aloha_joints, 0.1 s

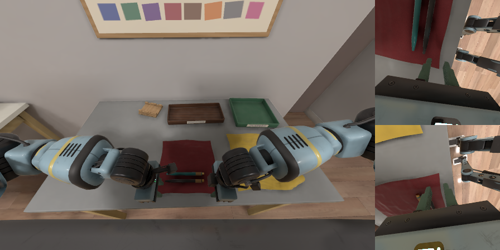R joints 109 36 -112 133 -113 66 12, 311 -97 41, -1 16 -99, -100 0 0, 30. L joints 95 40 -97 135 64 -77 6, 310 103 46, 0 -17 -99, -100 0 0, 30. Torso joints 423. Base. Head 0 49. Camera 183 0 548, 66 0 -75, 0 -100 0
[1.665, 0.707, -1.697, 2.352, 1.122, -1.345, 0.110, 0.27, 1.907, 0.625, -1.960, 2.327, -1.975, 1.149, 0.205, 0.27, 0.423, 0.000, 0.000, 0.000, -0.001, 0.851]

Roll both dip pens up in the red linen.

[1.636, 0.697, -1.719, 2.323, 1.082, -1.328, 0.092, 0.27, 1.870, 0.621, -1.977, 2.309, -2.022, 1.138, 0.215, 0.27, 0.423, 0.000, 0.000, 0.000, 0.000, 0.850]
